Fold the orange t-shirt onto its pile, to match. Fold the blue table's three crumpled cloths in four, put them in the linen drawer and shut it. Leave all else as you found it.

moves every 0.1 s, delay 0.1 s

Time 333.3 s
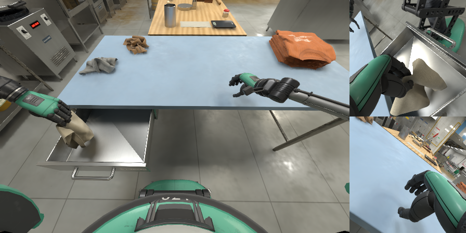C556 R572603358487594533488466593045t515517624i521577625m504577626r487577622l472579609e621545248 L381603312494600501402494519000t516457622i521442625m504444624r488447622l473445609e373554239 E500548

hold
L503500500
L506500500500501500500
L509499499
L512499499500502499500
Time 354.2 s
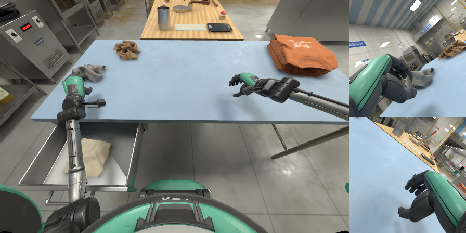C556 R572603358487594533488466593045t515517624i521577625m504577626r487577622l472579609e621544248 L391598364477561575518579441033t515477625i521429626m504429625r488429622l473427610e432603235 E500548

L494503508499503502500t500502500i500498500m500498500r500498500l500498500
L493504510499504503500t500503500i500498500m500497500r500498500l500497500
L492504512499504503500t500502500m500498500l499498500
L492505513498505503500t500504500i500497500m500497500r500497500l499497500
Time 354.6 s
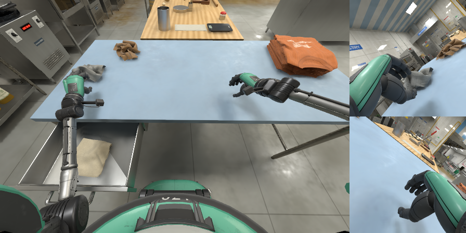C556 R572603358487594533488466593045t515517624i521577625m504577626r487577622l472579609e621544248 L388600369478562575511579439039t515480625i521427626m504426625r488426622l473424610e421601237 E500548

L491506513498505504500t500502500i500498500m500499500r500498500l500499500
L490506514498505504500t500504500i500496500m500496500r500496500l500496500
L490505514498505504500t500501500i500499500m500499500r500499500l500498500
L490505513498505504500t500504500i500496500m500496500r500496500l500496500
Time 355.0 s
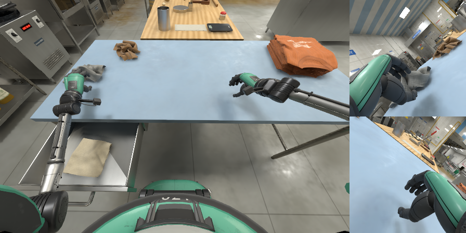C556 R572603358487594533488466593045t515517624i521577625m504577626r487577622l472579609e621544248 L384603375480563575502577436045t515483625i521423626m504423625r488423622l472420610e408595241 E500548

L492505512499505503500t500502500i500498500m500499500r500498500l500499500
L493505511499504503500t500504500i500496500m500496500r500496500l500497500
L493504509499503503500t500502500i500499500m500498500r500499500l500499500
L495502506499503502500t500503500i500497500m500497500r500497500l500497500
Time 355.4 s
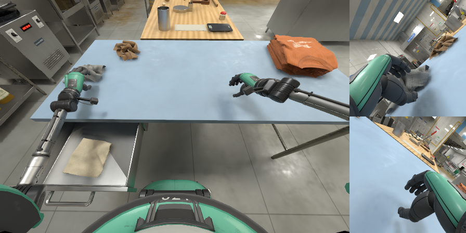C556 R572603358487594533488466593045t515517624i521577625m504577626r487577622l472579609e622544248 L380605380481563575495576435052t515486625i521420626m504420625r488419622l472417610e399587245 E500548

L497501503i500498500r500498500
hold
hold
hold
hold
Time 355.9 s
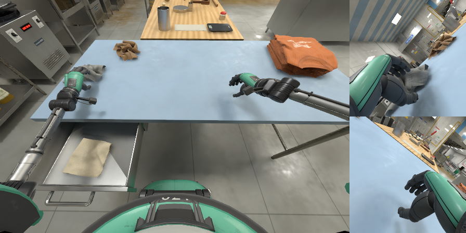C556 R572603358487594533488466593045t515517624i521577625m504577626r487577622l472579609e621544248 L380605381482563575493576435055t515488625i521418626m504418625r488418622l472415610e396585246 E500548

hold
L501500500
hold
hold
L500499500
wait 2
L499499501
L499500502t500502500i500499500m500499500r500499500l500499500
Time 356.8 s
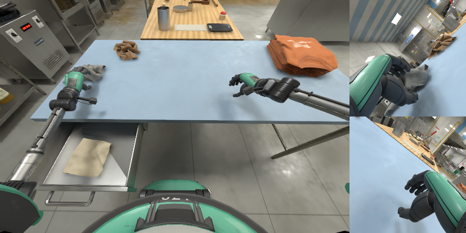C556 R572603358487594533488466593045t515517624i521577625m504577626r487577622l472579609e621544248 L380605381482563575493576435055t515488625i521418626m504418625r488418622l472415610e396585246 E500548

L498500504
L497500506t501502500i500498500m500498500r500498500l500498500
L497499508t501502500i500498500m500498500r500498500
L497500510t500503500i500497500m500497500r500497500l500498500
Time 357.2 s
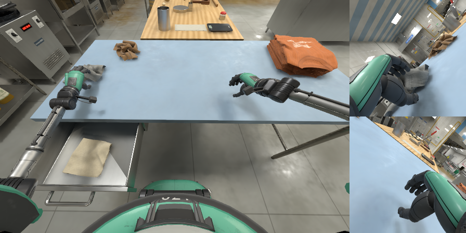C556 R572603358487594533488466593045t515517624i521577625m504577626r487577622l472579609e621544248 L379605383482563575493576435059t515490625i521417626m504417625r488416622l472413610e396584247 E500548

L496500511i500497500m500497500r500497500l500498500
L495500512t500503500i500497500m500497500r500497500l500498499
L496500513t500503500i500497500m500497500r500497500l500498499
L497500513t500503500i500497500m500497500r500497500l500497499
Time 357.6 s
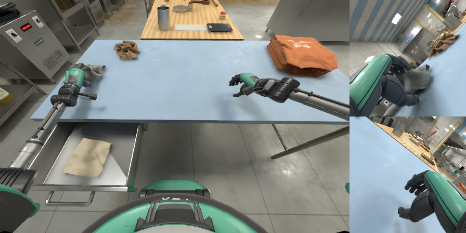C556 R572603358487594533488466593045t515517624i521577625m504577626r487577622l472579609e621544248 L377605389482563575493576435066t515494625i521413626m504413625r487412622l473413610e395580254 E500548

L497500513t500503500i500497500m500497500r500497500l499495498
L498500513
L499500513t500503500
L499500513m500499500r500499500
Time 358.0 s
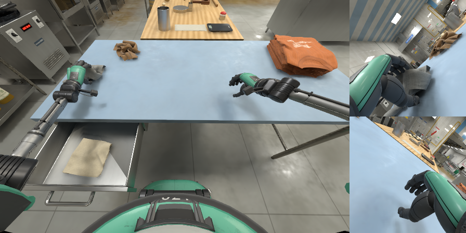C556 R572603358487594533488465593045t515517624i521577625m504577626r487577622l472579609e621544248 L376605394482563575493576435071t515495625i521410626m504410625r487409622l473411609e395577261 E500548

L499501513t501503500
L500501512t501503499
L500501511
L500501510t501504499i500499500m500499500l499496499
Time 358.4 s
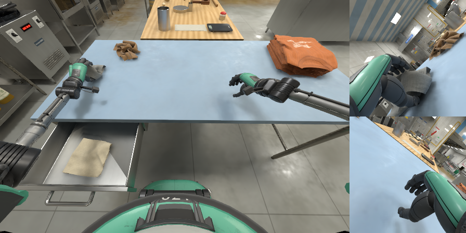C556 R572603358487594533488465593045t515517624i521577625m504577626r487577622l472579609e621544248 L376605399482563575493576435072t514496624i521410626m504409625r487409622l473411609e396573267 E500548

L500501509
L500501507t501504500
L500501505l500498499
L500501503
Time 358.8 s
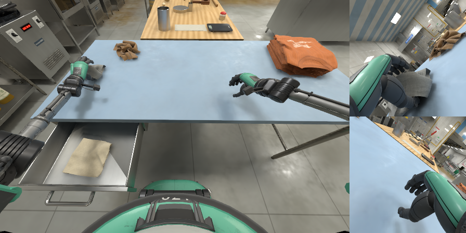C556 R572603358487594533488465593045t515517624i521577625m504577626r487577622l472579609e621544248 L376605402482563575493576435074t514497624i521409626m504409625r487409622l472408608e397571271 E500548

Lt502504500
L500502501
hold
hold
L500501499t501499500i500501500m500503500r500502500l499499500
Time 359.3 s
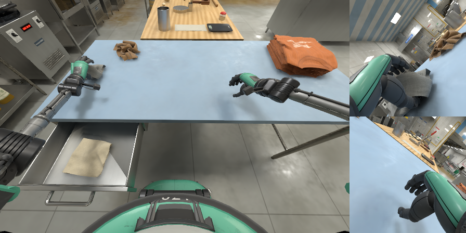C556 R572603358487594533488465593045t515517624i521577625m504577626r487577622l472579609e621544248 L376605403482563575493576435074t515498624i521409626m504409625r487409622l473410609e398570272 E500548

L501500499t501497501i499500500m500501500r500505500l499501500
L501499498500500500500t501491501i499503500m500502500l499502500
L501498498t501488500i500505500m500502500r500503500l500502500
L500496498t501485499i500507500m500504500
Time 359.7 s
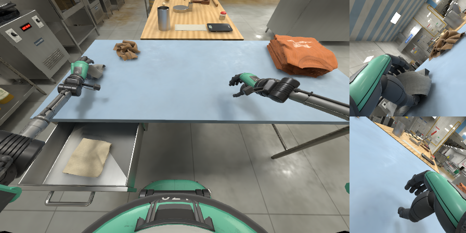C556 R572603358487594533488466593045t515517624i521577625m504577626r487577622l472579609e621544248 L376605402482564575493575435064t516490625i521412626m504411625r487413622l472412609e398571270 E500548

L500497498t500490499i500506500m500505500r500503500l500503500
L500497498t499502500i500501500r500505500l500505500
L500497498t499503500i500504500m500505500r500505500l500505500
L501497498i500504500m500505500r500505500l500504500
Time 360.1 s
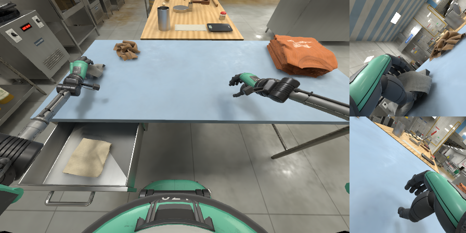C556 R572603358487594533488466593045t515517624i521577625m504577626r487577622l472579609e621544248 L376604401482563575493575435053t515484624i521417626m504416625r487417622l473416609e397572269 E500548

L501497498t500497500m500505500r500505500l500505500
L501498498i500505500m500505500r500505500
L501498498i500502500m500501500r500505500l500504500
L501497498t500491499i500506499m500503499r500505500l500504500
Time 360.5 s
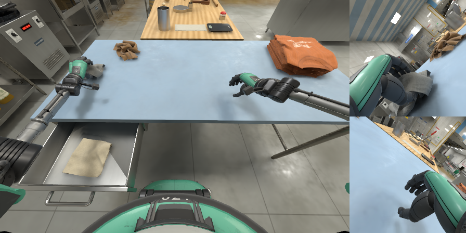C556 R572603358487594533488466593045t515517624i521577625m504577626r487577622l472579609e621544248 L377603401482563575493575435045t515482624i521422626m504422625r488423622l473422609e397573268 E500548

L500497498t501484497i500509498m500505499r500504500l500504500
L501498498t501483496i500510498m500506499r500504500l500504500
L500499498t501487497i500508499m500506499r500504500l500504500
L500500498t500492498i500506499m500505499r500505500l500505500
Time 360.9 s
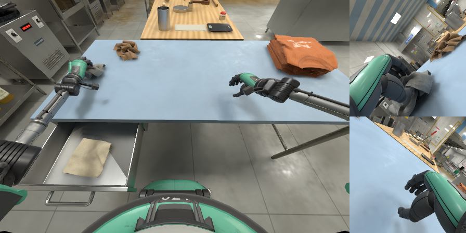C556 R572603358487594533488466593045t515517624i521577625m504577626r487577622l472579609e621544248 L377602400482563575493575435019t516465621i521433624m504428624r488429622l473427609e396573266 E500548

L500501498i500505500m500504500r500504500l500504500
L500501498t500496500i500504500m500504500r500504500l500504500
L500502498i500503500m500504500r500504500l500503500
L500502498t500496500i500504500m500504500r500504500l500504500
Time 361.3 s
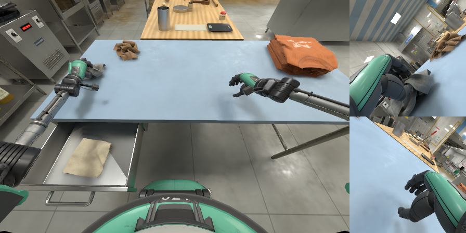C556 R572603358487594533488466593045t515517624i521577625m504577626r487577622l472579609e621544248 L377602399482563575493575435009t516460621i521438624m504434624r488435622l473432609e396574266 E500548

L500502498t500496499i500504499m500504500r500504500l500504500
L500502498t500495499i500505499m500503500r500504500l500504500
L500502497t501495499i500505499m500503500l500504500
L500502497m500503500r500503500
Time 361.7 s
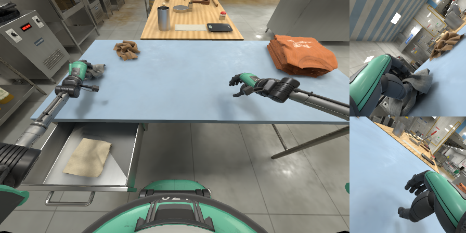C556 R572603358487594533488466593045t515517624i521577625m504577626r487577622l472579609e621544248 L377604398482563575493575435003t516457621i521441624m504438624r488439622l473438609e396575265 E500548

L500502498t501495499i500505499l500502500
L500502498t501494498i500506498m500503499r500503500l500502500
L499502498m500503499l500502500
Li499507498r500502500l500502500
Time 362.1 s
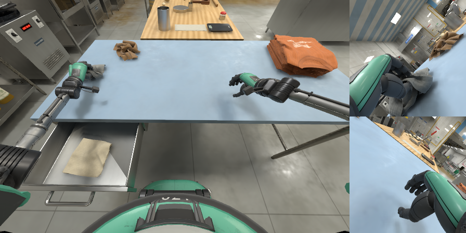C556 R572603358487594533488466593045t515517624i521577625m504577626r487577622l472579609e621544248 L377604397482563575493575435002t516457621i521441624m504440624r488442622l473440609e396575264 E500548

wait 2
Lt501493498m500503500r500501500
hold
L500498499i500507498l500501500
L501495499t501492497i500508498m501503499r500502499l500502500
L501492499500501499500
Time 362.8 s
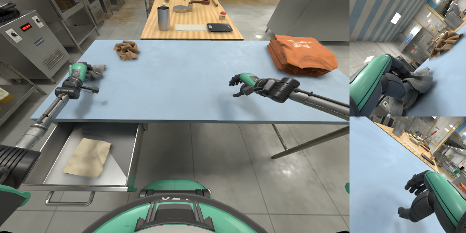C556 R572603358487594533488466593045t515517624i521577625m504577626r487577622l472579609e621544248 L377604397482563575493575435002t516457622i521441625m504441625r487444622l473442609e396575264 E500548

L501488499t501491497m500504499
L501486498500501499500i500509497r500501500
L502485497500501498500r500501500l500501500
L502482497500501498500t501490496r500501500
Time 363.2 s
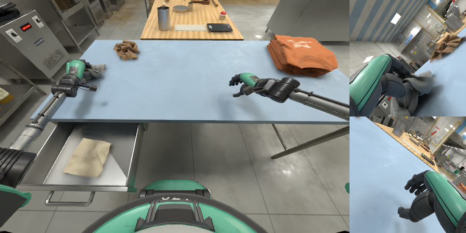C556 R572603358487594533488466593045t515517624i521577625m504577626r487577622l472579609e621544248 L377599397484564575493575435001t516457622i521441625m504441625r487445621l473443609e393574262 E500548

L502481497500501498500m501504498r500501500
L503479497500502497500
L504478497500502497500
L504476497500502497500
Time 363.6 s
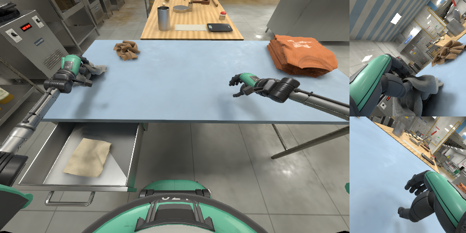C556 R572603358487594533488466593045t515517624i521577625m504577626r487577622l472579609e621544248 L378591395487564576495576435001t516457622i522441625m504442625r487446621l473444609e390572259 E500548

L505476496
L506474495501502497500
L508474495501502497500
L508473495500502497500
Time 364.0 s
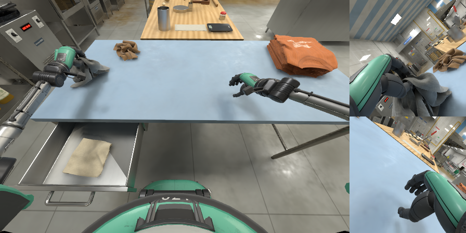C556 R572603358487594533488466593045t515517624i521577625m504577626r487577622l472579609e621544248 L381581394492564576496576436001t516457622i522441625m505442625r487446621l473444609e387570257 E500548

L509473495500502496500e497497497
L509472495500502496500e497497497
L511473494500502496500
L511473494500503497500
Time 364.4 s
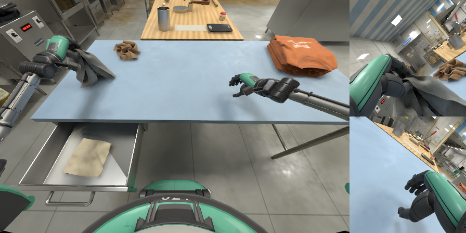C556 R572603358487594533488466593045t515517624i521577625m504577626r487577622l472579609e621545248 L385569392497565576499576435001t516457622i522441625m505442625r487446621l473444609e386569256 E500548

L512473494501503498500
L513473493502504499500
L516474492502504499500
L519472492502504499500
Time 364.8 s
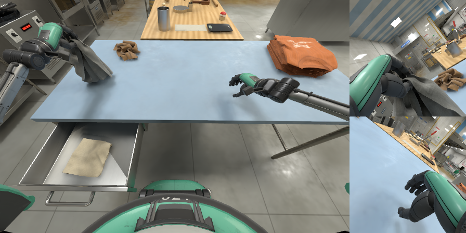C556 R572603358487594533488466593045t515517624i521577625m504577626r487577622l472579609e621545248 L391558389503563577497577437001t516457622i522441625m505442625r487446621l473444609e383566254 E500548

L521473492501504500500
L522473492502504500500
L524473492502504500500
L526474491502505499500
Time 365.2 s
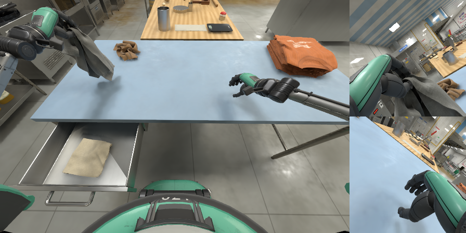C556 R572603358487594533488466593045t515517624i521577625m504577626r487577622l472579609e621545248 L400547386508561579495579439001t516457622i522441625m505442625r487446621l473444609e383565255 E500548

L528474491502505499500
L529475491502504500500
L529476491502504500500
L529478491502505500500
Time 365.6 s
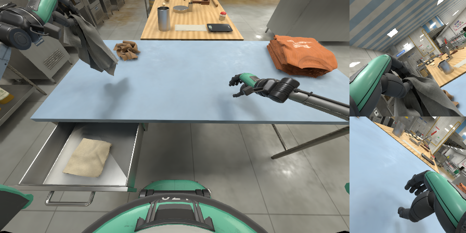C556 R572603358487594533488466593045t515517624i521577625m504577626r487577622l472579609e621545248 L412536382513559580491581442001t516457622i522441625m505442625r487446621l473444609e384565257 E500548

L530479490501505500500
L530481490501504499500
L530482491502504499500
L529484492502504500500
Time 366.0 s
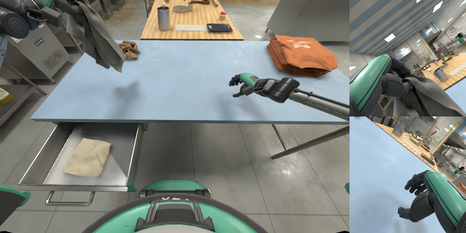C556 R572603358487594533488466593045t515517624i521577625m504577626r487577622l472579609e621545248 L423528378517558580488582444001t516457622i522441625m505442625r487446621l473444609e385565259 E500548

L528485491502505500500
L527487491502505499500
L527488491501505499500
L527489492501505500500
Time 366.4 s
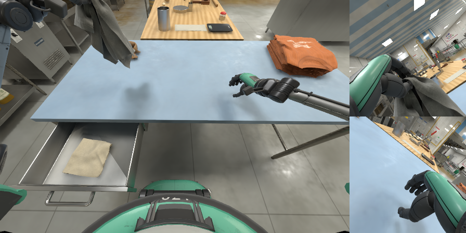C556 R572603358487594533488466593045t515517624i521577625m504577626r487577622l472579609e621545248 L437521374524555580485583447001t516457622i522441625m505442625r487446621l473444609e389566264 E500548

L527489492502505500500
L526490492502504499500
L526490492501504499500
L525491493501504500500
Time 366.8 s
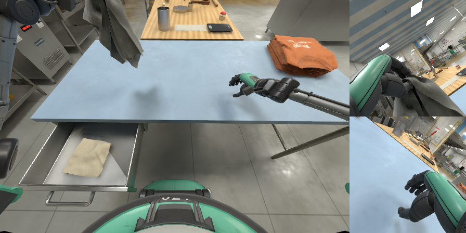C556 R572603358487594533488466593045t515517624i521577625m504577626r487577622l472579609e621545248 L448517371529553579482585450001t516457622i522441625m505442625r487446621l473444609e392567269 E500548

L524492493501504500500
L523493493501504499500
L522493493501504499500
L521495494501503500500
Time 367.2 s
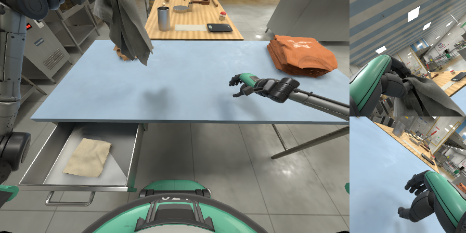C556 R572603358487594533488466593045t515517624i521577625m504577626r487577622l472579609e621545248 L458514368533552578480585452001t516457622i522441625m505442625r487446621l473444609e395567272 E500548

L519496495501503500500
L518496495501503499500
L517496495501503499500
L515497495
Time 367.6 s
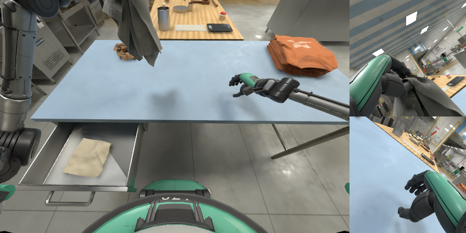C556 R572603358487594533488466593045t515517624i521577625m504577626r487577622l472579609e621545248 L466512366537551578478586454001t516457622i522441625m505442625r487446621l473444609e399568275 E500548

L513497496501502500500
L511498497
L508498498500501500500
L506499498500501500500
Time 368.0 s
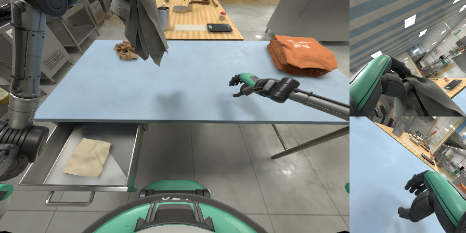C556 R572603358487594533488466593045t515517624i521577625m504577626r487577622l472579609e621545248 L472511365539550577477587455001t516457622i522441625m505442625r487446621l473444609e402568277 E500548

hold
hold
hold
hold
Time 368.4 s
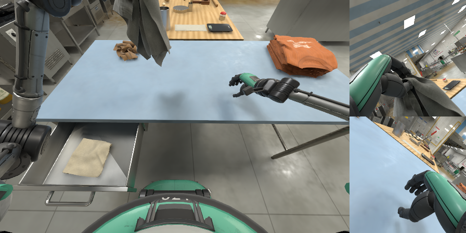C556 R572603358487594533488466593045t515517624i521577625m504577626r487577622l472579609e621545248 L474511364540550577477587456001t516457622i522441625m505442625r487446621l473444609e402568278 E500548

R500498500 L500498499
R500491500e499499497 L500491498e502493499
R500482500501500500500e498496494 L500481498501500500500e504485497
R500474499e497491493 L500474498e506478496
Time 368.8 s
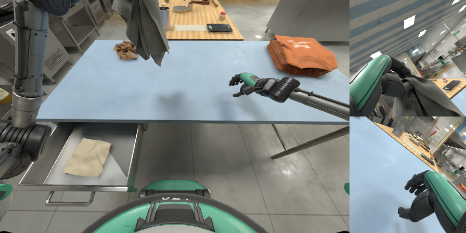C556 R572603359487593533488465593045t515517624i521577625m504577626r487577622l472579609e621546247 L474510364540550577477587456001t516457622i522441625m505442625r487446621l473444609e403567278 E500548

R500474498e496490494 L500474498e506477497
R500476499e496491495 L500475499e506478497
R500482500499500500500e495494495 L499481502e505480496
R500489501e493497496 L500489503499500500500e504485493
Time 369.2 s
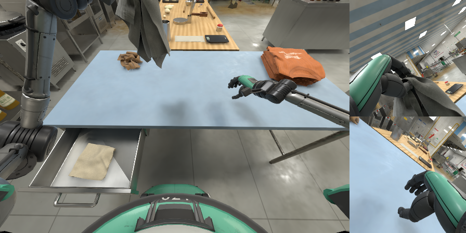C554 R572602363487593534488465593045t515517624i521577625m504577626r487577622l472579609e619552250 L474510368540549577477587456001t516457622i522441625m505442625r487446621l473444609e406568281 E500548

Re494504497 L500498502
R500501500
hold
hold
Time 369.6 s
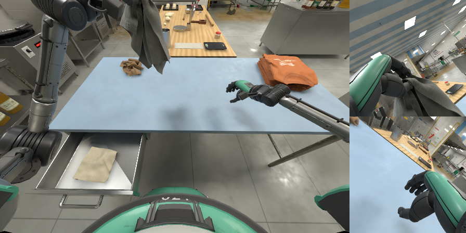C553 R572606365487594533488465593045t515517624i521577625m504577626r487577622l472579609e618558250 L474514371540550577477586455001t516457622i522441625m505442625r487446621l473444609e406571281 E500548

hold
hold
hold
hold
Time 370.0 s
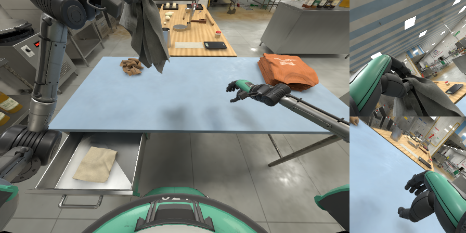C553 R572606365487593533488465593045t515517624i521577625m504577626r487577622l472579609e618558250 L474513371540550577477587456001t516457622i522441625m505442625r487446621l473444609e406571281 E500548

hold
hold
L500499500
hold
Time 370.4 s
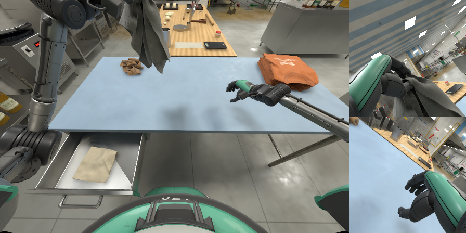C553 R572606365487593533488465593045t515517624i521577625m504577626r487577622l472579609e618558250 L474513371540550577477586456001t516457622i522441625m505442625r487446621l473444609e406571281 E500548

hold
hold
hold
hold
R500498499500501501500
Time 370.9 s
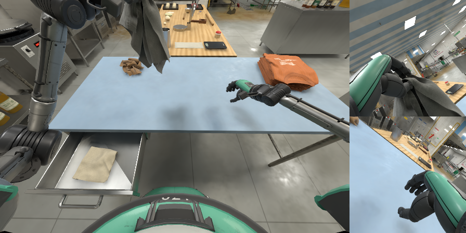C553 R572606365487593533488465593045t515517624i521577625m504577626r487577622l472579609e618558250 L474513371540550577477586456001t516457622i522441625m505442625r487446621l473444609e406571281 E500548

R499497498500501502500
R498497498501502503500 L501500499500499500500
R497496498501502504500m500499500
R496495497501503505500 L501500499499498500500
